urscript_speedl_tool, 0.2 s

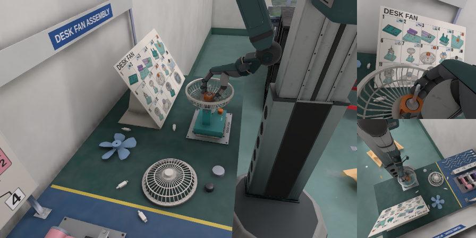R 98 453 701, -42 88 -22, -64 -12 76, 34, tips 14 22 124, 22 71 125, 4 71 125. Base. Camera 608, -2 63 78, 100 4 0

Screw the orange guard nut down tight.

speedl(in_tool([-0.005, -0.004, -0.006, -0.22, 0.44, 0.32]), a=5)
rq_move(210)
set_thumb([0.004, 0.007, -0.002])
set_index([0.000, 0.000, 0.000])
set_middle([0.000, -0.006, -0.003])
set_base([0.000, 0.000, 0.00])
